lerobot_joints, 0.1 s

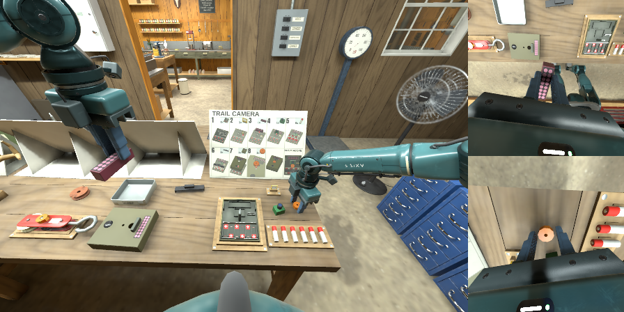R joints 94 38 -124 86 -84 59 -58, 500 -236 877, 0 0 -100, -97 -24 0, 38. L joints 134 53 -110 111 118 -97 41, 388 238 1203, 2 2 -100, -24 -97 -2, 21. Torso joints 457. Base. Head 0 37. Camera 116 0 1398, 80 0 -61, 0 -100 0
{"right_j1.pos": 94.0, "right_j2.pos": 37.9, "right_j3.pos": -123.9, "right_j4.pos": 86.3, "right_j5.pos": -84.2, "right_j6.pos": 58.7, "right_j7.pos": -58.4, "right_grip.pos": 35, "left_j1.pos": 134.1, "left_j2.pos": 53.3, "left_j3.pos": -109.7, "left_j4.pos": 110.9, "left_j5.pos": 117.9, "left_j6.pos": -96.9, "left_j7.pos": 40.8, "left_grip.pos": 19, "t1.pos": 456.6, "forward.pos": 0.0, "left.pos": 0.0, "turn_left.pos": 0.0, "pan.pos": 0.1, "tilt.pos": 37.2}

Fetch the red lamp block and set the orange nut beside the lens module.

{"right_j1.pos": 94.8, "right_j2.pos": 38.3, "right_j3.pos": -123.7, "right_j4.pos": 87.0, "right_j5.pos": -83.9, "right_j6.pos": 59.5, "right_j7.pos": -58.3, "right_grip.pos": 35, "left_j1.pos": 134.1, "left_j2.pos": 53.3, "left_j3.pos": -109.7, "left_j4.pos": 111.0, "left_j5.pos": 117.9, "left_j6.pos": -96.9, "left_j7.pos": 40.9, "left_grip.pos": 9, "t1.pos": 456.7, "forward.pos": 0.0, "left.pos": -0.1, "turn_left.pos": 0.0, "pan.pos": 0.2, "tilt.pos": 37.2}
